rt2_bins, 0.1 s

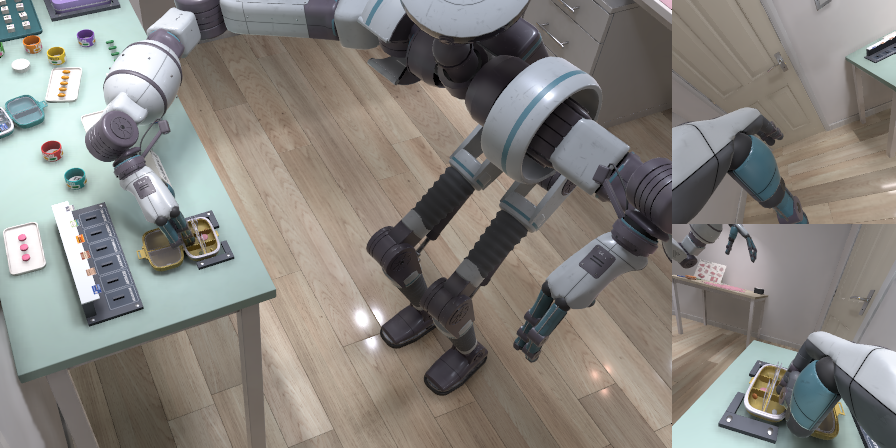R 688 -172 821, -27 31 -91, 30 93 23, 0, tips 30 54 100, 26 59 153, 8 54 93. L 420 511 1088, 0 0 -100, -100 0 0, 119, tips 21 14 152, 30 -130 154, 6 -130 154. Base. Camera 1146 822 2066, -44 -50 -74, -79 62 4

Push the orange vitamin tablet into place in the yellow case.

0 128 128 130 128 128 128 255 128 128 128 128 128 128 128 128 128 128 128 128 128 128 128 0 128 128 128 128 128 128 128 128 128 128 128 128
